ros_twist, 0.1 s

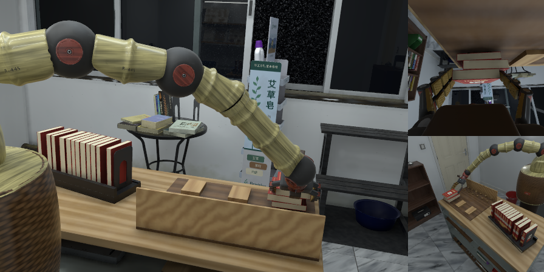R 592 -719 84, 82 -5 -57, 5 100 0, 113. Base. Camera -595 -602 588, 95 15 -27, 17 -98 5

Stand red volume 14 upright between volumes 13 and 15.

twist: {linear: {x: 0.000, y: 0.000, z: 0.000}, angular: {x: 0.00, y: 0.00, z: 0.00}}
gripper: {position: 0.074}
cmd_vel: {linear: {x: 0.000, y: 0.000}, angular: {z: 0.00}}
